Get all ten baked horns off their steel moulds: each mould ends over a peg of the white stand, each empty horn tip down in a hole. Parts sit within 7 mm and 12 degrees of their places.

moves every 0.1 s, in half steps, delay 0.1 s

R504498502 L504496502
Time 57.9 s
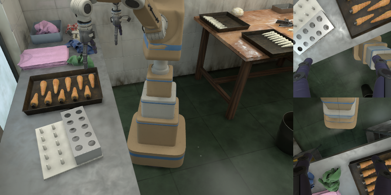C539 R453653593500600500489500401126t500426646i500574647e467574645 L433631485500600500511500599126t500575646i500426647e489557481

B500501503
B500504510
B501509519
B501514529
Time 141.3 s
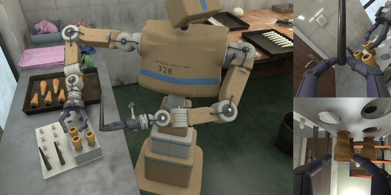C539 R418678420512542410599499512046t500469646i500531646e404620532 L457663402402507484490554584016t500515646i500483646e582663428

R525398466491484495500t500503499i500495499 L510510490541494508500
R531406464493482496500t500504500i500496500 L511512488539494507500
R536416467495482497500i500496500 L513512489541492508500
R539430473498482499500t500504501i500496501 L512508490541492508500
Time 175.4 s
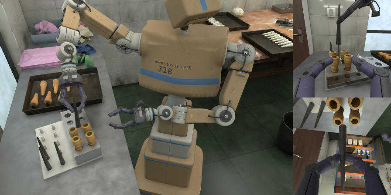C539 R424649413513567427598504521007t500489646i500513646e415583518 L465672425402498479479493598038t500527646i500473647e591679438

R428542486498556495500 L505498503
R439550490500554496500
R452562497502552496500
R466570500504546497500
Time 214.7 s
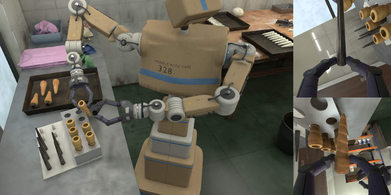C539 R426669443522552417598485516025t500479645i500521646e414593542 L451650411400506501505593463014t500514645i500484646e577639419

R497496485471518516500
R498502487476516512500
R499504493487510507500
R501500498496504503500
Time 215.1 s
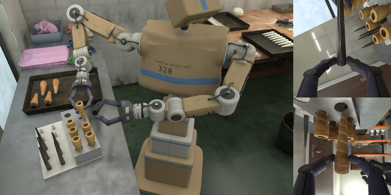C539 R425669439506537407600497505025t500479645i500521646e410603542 L451650411400506501505593463014t500514645i500484646e577639419

hold
hold
R504512502493500501500 L504500505515500501500
R504524502488500501500 L506502506531500501500
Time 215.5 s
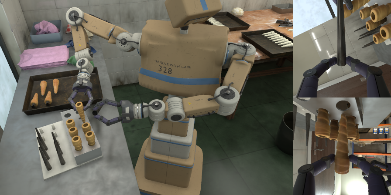C539 R424669439505535407600498504025t500479645i500521646e409605541 L451650411400506501505593465014t500514645i500484646e577640419

R504524502 L506504506537500499500
R504520502497500501500 L507506508537500499500
R504532502 L509506509537500499500
R504548502 L509508509537500499500
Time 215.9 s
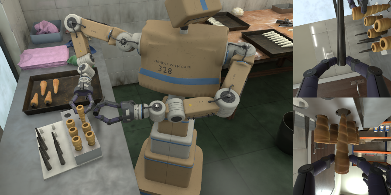C539 R424675439505531405600498505025t500479645i500521646e406613538 L452652413400506502506599492014t500514645i500484646e578645420

R502550501 L509508509537500499500
R501544503 L509508509537500499500
R504532502 L510508510538502497500e501512503
R504520502t500504499i500494498 L510508510538502497500e501510503
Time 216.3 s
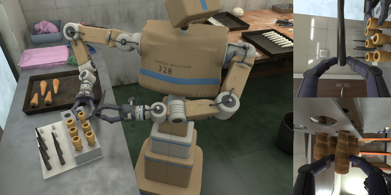C539 R424686439505531405600498505025t500479645i500521646e404621535 L453654414400506504507598520014t500514645i500484646e579649421

R504510502t500501500i500498500 L509508509537500499500e501516507
Rt500499500i500501500 L509508509537500499500
Rt500497500i500503500 L509510509538500497500
Rt500495500i500505500 L509508509536500497500
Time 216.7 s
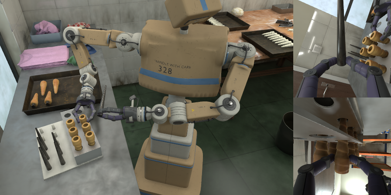C539 R425688439505531405600498505028t500478646i500522646e404623534 L454656416400506506508588547014t500514645i500484646e580653422

Rt500491500i500509500 L510508510535500498500
R503492504 L510510510535500498500
R501466512502496501500i500505500 L509510509536500497500
R498434517504488505500 L509508509536500497500
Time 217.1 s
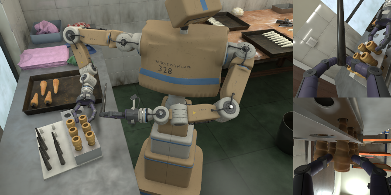C539 R424687439505531405600498505044t500469646i500530646e404620535 L456659417400506508510572569014t500514645i500484646e581657424

R497414514505478507500 L510508512538500497500
R500410504504470505500i500499500 L510510510536500497500
R502410496506464506500t500503500i500494499 L509510509536500497500e502510505
R505412491505464507500t500504500i500496500 L509510509536500497500
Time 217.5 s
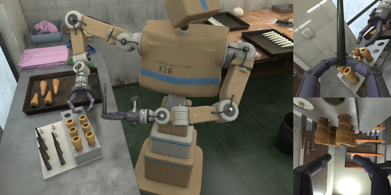C539 R424669441521535409597502523046t500468646i500531646e411600543 L457662419401506509511550586014t500514645i500484646e582661426

R513418489506466506500i500496500 L509508509536500497500
R518424487508468506500t500501500i500499500 L510508510536500497500
R523430487510470507500t500504499i500493499 L510510510536500497500
R528436486510474507500t500504500i500496500e507470479 L510510510536500497500
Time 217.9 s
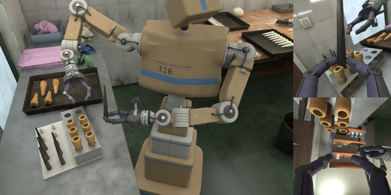C539 R427653439540542419589505546038t500472646i500527646e415591543 L458665421401506511512524596014t500514645i500484646e583665428

R534446484511478506500 L508508511534502496500
R538452484514482508500t500503501i500498501 L509508509532502495500
R540458485516484509500t500501500i500498500 L506504506520500497500
R547462484518486509500t500504499i500492498 L504498505507500499500
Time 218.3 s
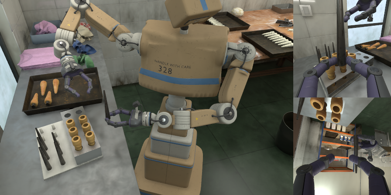C539 R434642435550552430580504560029t500477646i500522646e417584537 L460667423401507513513499599014t500514645i500484646e583667430

R554470484518488512500t500502500i500498500
R560476482520490513500t500504499i500494499
R564486478520488513500t500499501i500504501e518462441
R562494474516486513500e508478438
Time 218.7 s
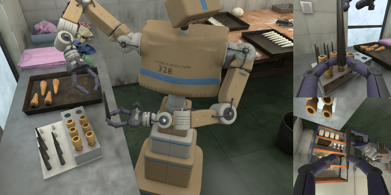C539 R446638432550566444574501567021t500480645i500517645e422575527 L460667423401507513513497599014t500514645i500484646e583667430

R541498483510492507500i500504501e502492458
hold
hold
hold
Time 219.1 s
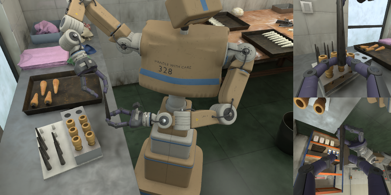C539 R452638429549572451571500571026t500478646i500521646e422573522 L460667423401507513513497599014t500514645i500484646e583667430

hold
hold
L505498498
hold
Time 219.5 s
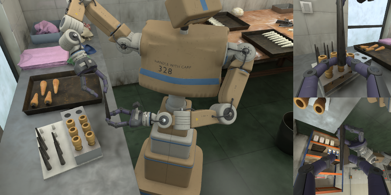C539 R452638429549572451571500571027t500478646i500521646e422573522 L460667423401507513513497599014t500514645i500484646e583667430

hold
hold
R511506492
R520516484
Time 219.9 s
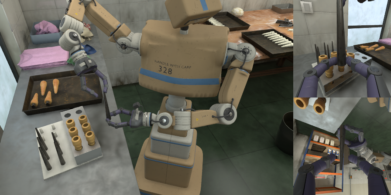C539 R453639428549572451571500571027t500478646i500521646e422573521 L460667423401507513513497599014t500514645i500484646e583667430

R523520483e489508469
R522522485e484516471
R518520487e487514473
R515516490
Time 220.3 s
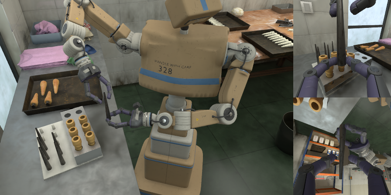C539 R457644424549572451571500571027t500478646i500521646e420575515 L460667423401507513513497599014t500514645i500484646e583667430

R510508494
hold
L504496502
Rt500505500i500495500
hold
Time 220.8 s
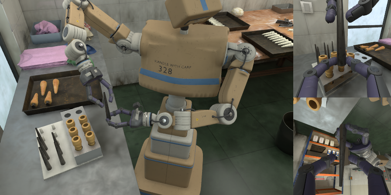C539 R458645423549572451571500571026t500478646i500521646e420576514 L460667423401507513513497599014t500514645i500484646e583667430

Rt500505500
Rt500505500i500495500
Rt500505500i500495500
Rt500505500i500495500
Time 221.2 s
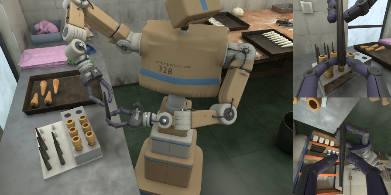C539 R458645423549572451571500571014t500485646i500515647e420576514 L460667423401507513513497599014t500514645i500484646e583667430

Rt500505500i500495500
Rt500501500i500499500
Rt500503498i500495497
Rt500506497i500490496
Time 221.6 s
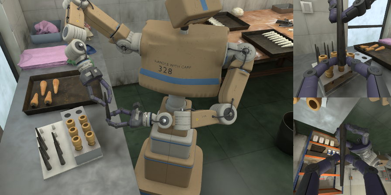C539 R458645423549572451571500571008t500488646i500513647e420576514 L460667423401507513513497599014t500514645i500484646e583667430

Ri500491496
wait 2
Lt500493497i500511496
Lt500499500i500501500
Lt500502500i500498500
Lt500504500i500496500
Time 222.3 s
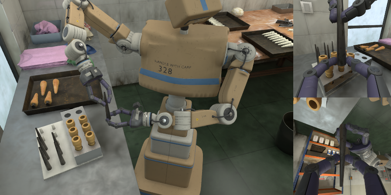C539 R458645423549572451571500571007t500488646i500512646e420576514 L460667423401507513513497599017t500516646i500482646e583667430

Lt500510500i500491500
Lt500511500i500491500
Lt500507500i500495500
hold
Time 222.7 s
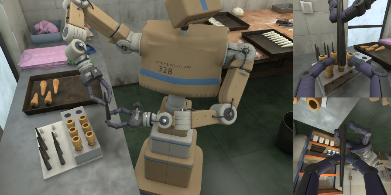C539 R458645423549572451571500571007t500488646i500512646e420576514 L460667423401507513513497599036t500527646i500474646e583667430

R479492500499508502500 L513496500
R439482499494522506500 L535494498
R405482499493534510500 L550494495
R389494500492542511500 L555494495
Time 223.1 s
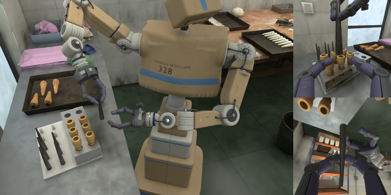C539 R445643422539572442580505559007t500488646i500512646e419576520 L466667422401507513513498599036t500527646i500474646e589669429

R387510499493548512500 L540494497
R387520499497554510500 L521496500
R398530500499556506500e496502498
R406540502499558502500e496504486 L502498501
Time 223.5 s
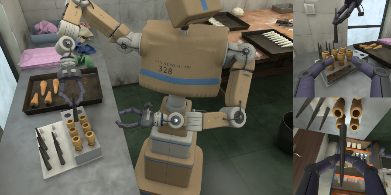C539 R420648421510571430596511525007t500488646i500512646e418578524 L471666421401507513513497599036t500527646i500474646e594671428

R418548504499556497500e492508477
R426556506500558496500e486514467
R437566507499558493500e481520460
R448576508497556489500e478528452
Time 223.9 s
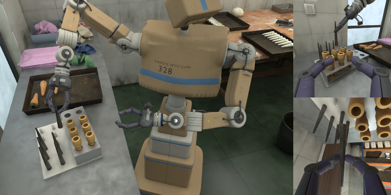C539 R403660422484571432598507484007t500488646i500512646e415581519 L471666421401507513513497599036t500527646i500474646e594671428

R457582509497548489500
R464582508498536492500
R477562506497522496500
R493528505498510499500
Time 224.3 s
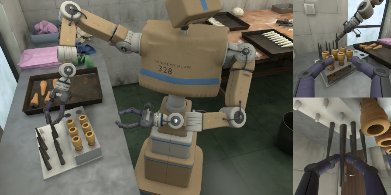C539 R394677423470571437591500458007t500488646i500512646e410590510 L471667421401507513513497599036t500527646i500474646e594671428

R503502504
hold
hold
R500498500
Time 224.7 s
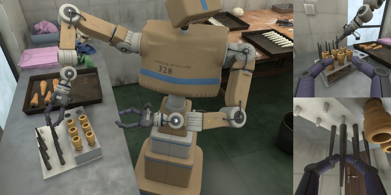C539 R394678423469571437590500457007t500488646i500512646e410590510 L471666421401507513513497599036t500527646i500474646e594671428

R498504499501500498500
R500518500
R504530502 L504496502497500501500
R504530502 L503494504481498501500
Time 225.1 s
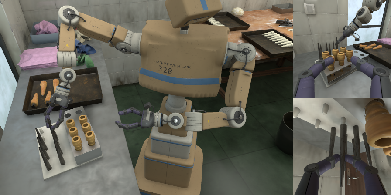C539 R394683423470572437590500457007t500488646i500512646e409593508 L471666421401507513513498599036t500527646i500474646e594671428

R504526502 L502492508465498502500e505488487
R501520503 L503490511459500501500
R503512504 L503490511456500501500
R504504502 L501488512456500501500
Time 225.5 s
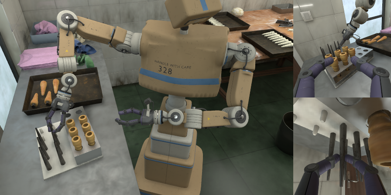C539 R394688423470572437590500457007t500488646i500512646e407597507 L471665423401509510512527596036t500527646i500474646e595668426

Rt500505498i500494498 L502488513456502501500
Rt500502499i500498499 L502488513457502500500
R502494505502500501500t500499500i500501500 L501488514455502499500
R504476518504500502500t500497500i500503500e508478506 L501486512457502500500
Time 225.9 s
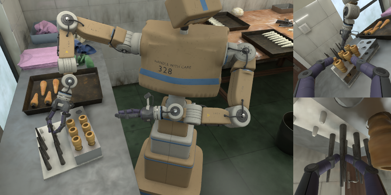C539 R394688423470572437590500457009t500488646i500513646e407597507 L471663425401512508514557581036t500527646i500474646e595666424

R504458534508498502500t500495500i500505500 L500488513457502500500
R499458556519494503500t500492500i500507500 L500488513457502500500
R491472577528490506500i500505500 L500488513457504500500
R481490590536484505500i500504500e524458527 L500488513457504500500e494474486
